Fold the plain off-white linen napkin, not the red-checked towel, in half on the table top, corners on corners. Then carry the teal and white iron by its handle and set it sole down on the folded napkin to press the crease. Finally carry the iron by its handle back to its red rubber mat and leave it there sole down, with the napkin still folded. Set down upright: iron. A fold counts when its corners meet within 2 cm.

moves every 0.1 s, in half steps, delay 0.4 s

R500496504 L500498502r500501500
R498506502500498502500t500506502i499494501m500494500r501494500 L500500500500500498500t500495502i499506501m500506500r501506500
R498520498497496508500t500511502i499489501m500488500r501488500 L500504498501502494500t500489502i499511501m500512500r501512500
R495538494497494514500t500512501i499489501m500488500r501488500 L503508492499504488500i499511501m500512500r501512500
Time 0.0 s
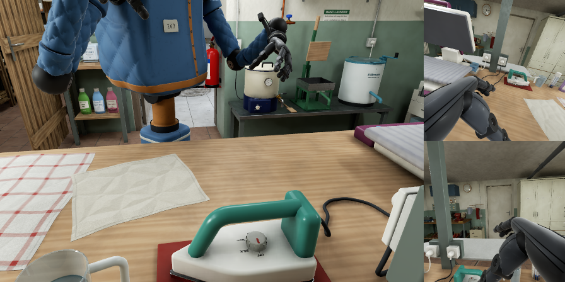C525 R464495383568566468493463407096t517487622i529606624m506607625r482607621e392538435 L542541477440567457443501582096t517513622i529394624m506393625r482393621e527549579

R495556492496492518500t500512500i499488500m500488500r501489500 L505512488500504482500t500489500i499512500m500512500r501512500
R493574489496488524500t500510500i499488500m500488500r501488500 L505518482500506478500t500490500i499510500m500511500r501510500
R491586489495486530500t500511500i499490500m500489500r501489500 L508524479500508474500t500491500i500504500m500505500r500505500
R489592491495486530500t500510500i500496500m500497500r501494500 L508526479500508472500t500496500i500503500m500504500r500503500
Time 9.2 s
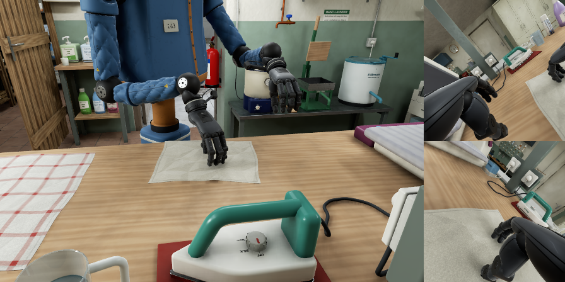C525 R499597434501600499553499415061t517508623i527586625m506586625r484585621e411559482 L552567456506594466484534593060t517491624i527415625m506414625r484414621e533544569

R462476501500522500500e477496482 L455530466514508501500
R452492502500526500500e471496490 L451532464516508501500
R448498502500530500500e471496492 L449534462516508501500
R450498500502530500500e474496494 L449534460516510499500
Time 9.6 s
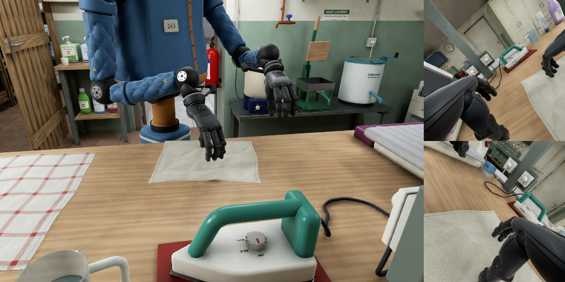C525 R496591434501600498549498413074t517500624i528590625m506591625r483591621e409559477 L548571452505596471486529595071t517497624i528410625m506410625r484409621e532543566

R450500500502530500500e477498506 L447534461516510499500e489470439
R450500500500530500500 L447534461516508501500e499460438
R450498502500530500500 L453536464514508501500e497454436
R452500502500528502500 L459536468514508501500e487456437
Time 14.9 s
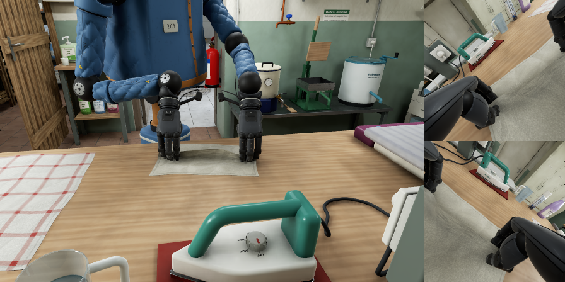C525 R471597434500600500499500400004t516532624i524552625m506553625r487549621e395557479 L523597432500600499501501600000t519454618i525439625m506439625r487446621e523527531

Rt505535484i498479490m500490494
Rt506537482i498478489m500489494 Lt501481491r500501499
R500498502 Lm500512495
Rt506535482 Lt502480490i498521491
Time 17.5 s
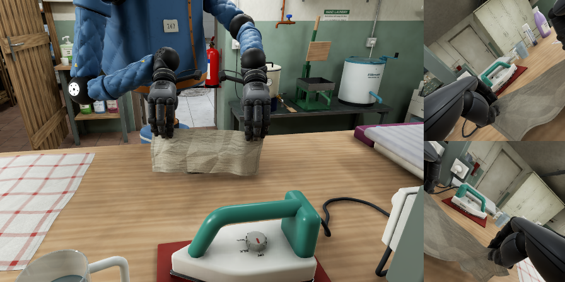C525 R470569411500596470498470404000t515538624i524550625m506550625r487547621e397555465 L523569410500596471501529596000t519454620i525439625m506441625r487449621e526511522

hold
hold
hold
hold
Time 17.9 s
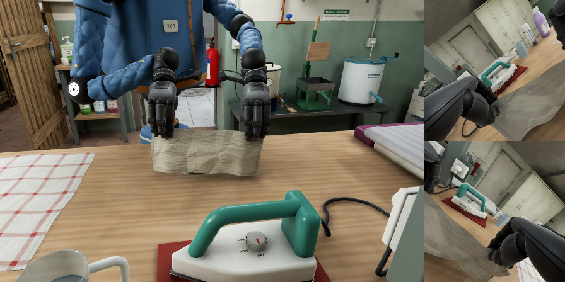C525 R470569411500596471498471404000t515538624i524550625m506550625r487547621e397555465 L523569410500596471501529596000t519454620i525439625m506441625r487449621e526511522

hold
hold
hold
hold
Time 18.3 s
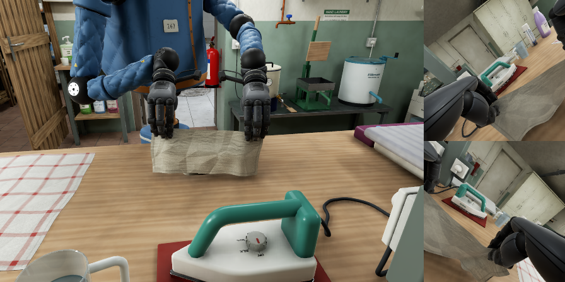C525 R470569411500596471498471404000t515538624i524550625m506550625r487547621e397555465 L523569410500596471501529596000t519454620i525439625m506441625r487449621e526511522

hold
hold
hold
hold
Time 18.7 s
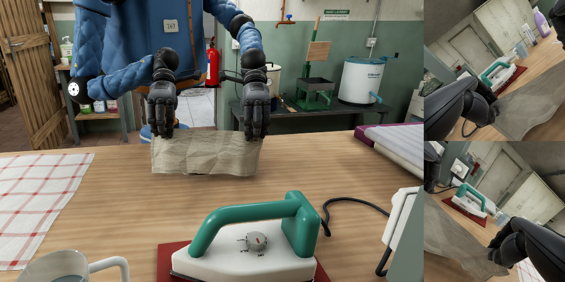C525 R470569411500596471498471404000t515538624i524550625m506550625r487547621e397555465 L523569410500596471501529596000t519454620i525439625m506441625r487449621e526511522

hold
hold
hold
hold
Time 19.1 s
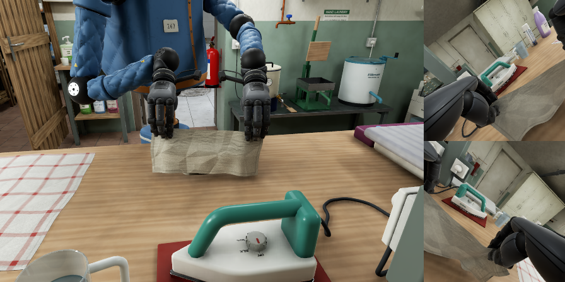C525 R470569411500596471498471404000t515538624i524550625m506550625r487547621e397555465 L523569410500596471501529596000t519454620i525439625m506441625r487449621e526511522

R501504516 L498504518
R501514532 L499514534498500500500
R502528548500500502500 L502526550
R503538560 L501534562
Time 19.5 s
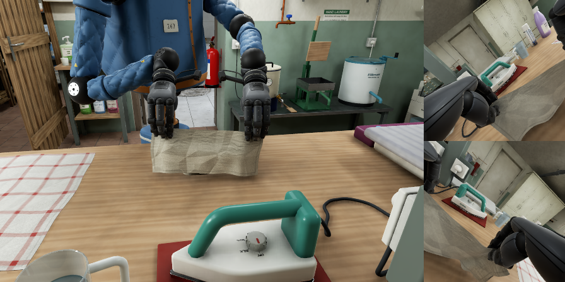C525 R470569411500596471498471404000t515538624i524550625m506550625r487547621e397555465 L523569410500596471501529596000t519454620i525439625m506441625r487449621e526511522

R502542566 L498542566
R500546566e487502537 L498546568
R500550566e487500533 L498548566
R500548566 L500548566
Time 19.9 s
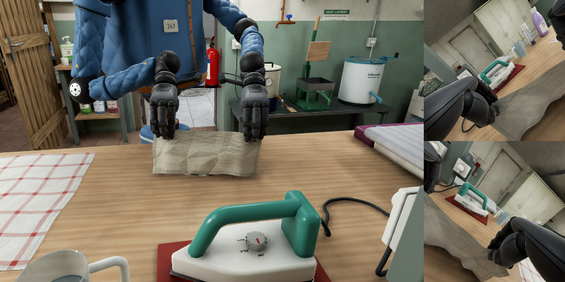C525 R470573417499596471498471404000t515538624i524550625m506550625r487547621e396556470 L523573416500596471501529596000t519454620i525439625m506441625r487449621e531516528

R501546564 L501546562
R501542560 L501542558
R500532546 L500532546
R499522530 L499520530
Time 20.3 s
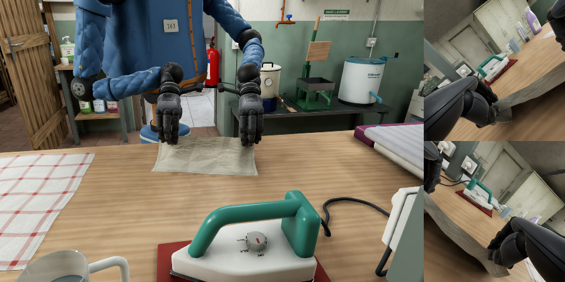C525 R471583431499596470499470405000t515538624i524550625m506550625r487547621e393556478 L523583430500596471501529596000t519454620i525439625m506441625r487449621e537526542

R499510514 L499510514
hold
R500498502 L500498502
hold
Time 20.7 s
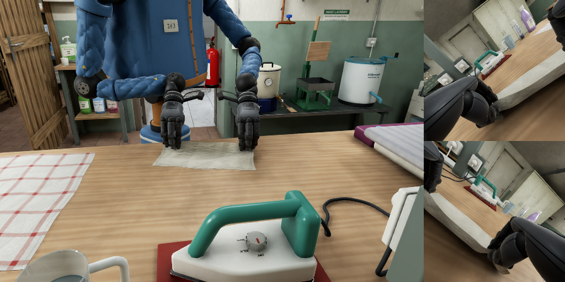C525 R471593444499595470498470405000t515538624i524550625m506550625r487547621e392556486 L523593442500596470501530596000t519454620i525439625m506441625r487449621e538534553

hold
R498494502t506534483r500501500 L500494502m500512494
R498490502t504523490i499488494m500497497r499507501 L500490502t500489495i499515494m500506496r500495501
R500488502t502500498i501509501m500512500r499514501 L500488504t498510502i500499498m500494498r499485501
R500488504t501484500i502520500m500517500r498523501 L499488506t497524504i501488499m500488499r498481501
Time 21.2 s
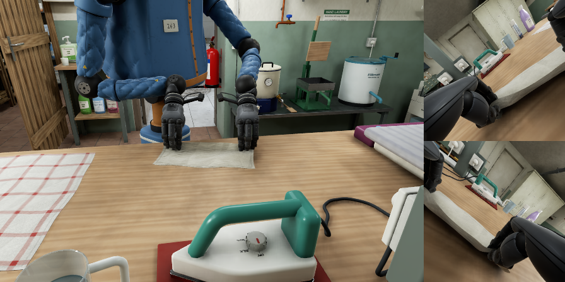C525 R471594445499596471499471404000t515538624i524550625m506550625r487547621e393556487 L523594444500596471501529596000t519454620i525439625m506441625r487449621e538534554

Rt501479500i502520500m500521500r498517500 Lt498527504i501486500m500486500r499487499
Rt500482501i502517499r499509499 Lt499519502m500490501r499491499
Rt500493500i501508499r499506499 Lt500508500i500496500m500496500
Ri500503500 Lt500502500r500496500
